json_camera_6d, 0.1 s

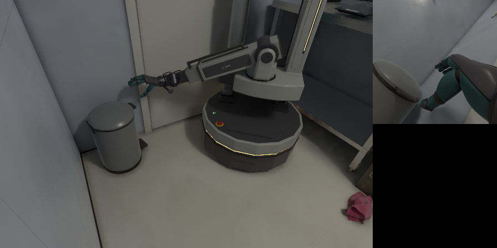R -280 -190 1271, -80 59 8, -42 -47 -78, 91, tips 15 -6 122, 21 100 120, 4 101 123, -13 100 120, -28 97 101. Camera 1095, 0 -77 -64
{"arm": {"position": [-0.280, -0.190, 1.271], "rotation": [0.420, 0.660, -0.623, -0.421, -0.466, -0.778], "gripper": 0.091, "thumb": [0.015, -0.006, 0.122], "index": [0.021, 0.100, 0.120], "middle": [0.004, 0.101, 0.123], "ring": [-0.013, 0.100, 0.120], "little": [-0.028, 0.097, 0.101]}}

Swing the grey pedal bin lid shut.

{"arm": {"position": [-0.279, -0.197, 1.267], "rotation": [0.413, 0.667, -0.620, -0.416, -0.467, -0.780], "gripper": 0.093, "thumb": [0.015, -0.009, 0.122], "index": [0.021, 0.104, 0.119], "middle": [0.004, 0.105, 0.123], "ring": [-0.013, 0.103, 0.121], "little": [-0.028, 0.101, 0.098]}}
